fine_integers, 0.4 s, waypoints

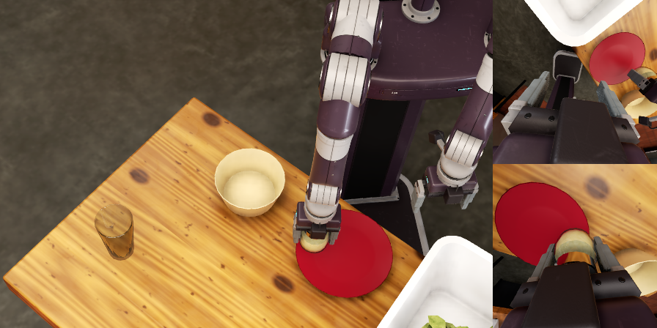R 394 -297 88, -1 -1 -100, -14 -99 1, 71. L 412 -42 240, 0 0 -100, 0 -100 0, 94. Camera 1206 -559 1777, -52 6 -85, 10 100 1
39369,-29732,8786,31276,-2125,-85,7071,41229,-4229,23960,-31388,-6,29,9400

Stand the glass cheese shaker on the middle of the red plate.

40078,-22857,5700,31362,-2109,-61,6084,41191,-4197,23969,-31407,-7,7,9400
